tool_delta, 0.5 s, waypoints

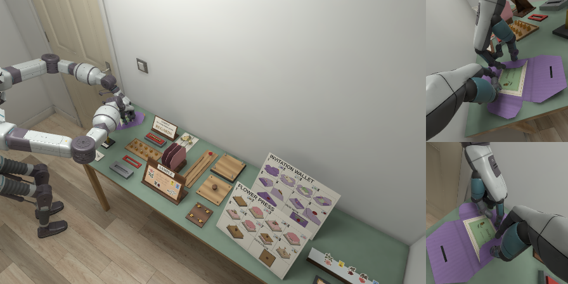R -547 1432 1524, -4 99 -11, 50 11 86, 12, tips 22 35 154, 23 81 155, 9 54 93. L -590 1456 1640, 2 100 -1, -90 2 43, 0, tips 45 -96 117, 41 -138 149, 8 -50 80. Base. Camera 1466, 3 73 68, 100 -4 0

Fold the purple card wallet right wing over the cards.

R485492505500500500501t500500499i500501500m500500500 L501501504498500500500t500499500i500504501m500500500
